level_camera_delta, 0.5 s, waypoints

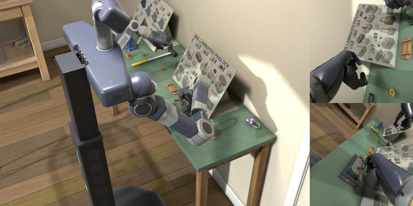R 95 1291 1511, 0 100 0, -51 0 86, 8, tips 18 31 106, 18 63 109, 6 45 70, -10 42 62, -22 40 56. L 7 1163 1858, 39 86 32, -89 25 39, 14, tips 17 -26 106, 17 -68 108, 7 -43 74, -10 -40 66, -22 -39 59. Base. Camera 1346, -3 64 77, 100 5 0

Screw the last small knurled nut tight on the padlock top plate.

R500499501500500500492t493509498i507490498m500500500r500500500l500500500 L500500500500500500501t500500500i500500500m500499499r500500500l500500499 B499501500
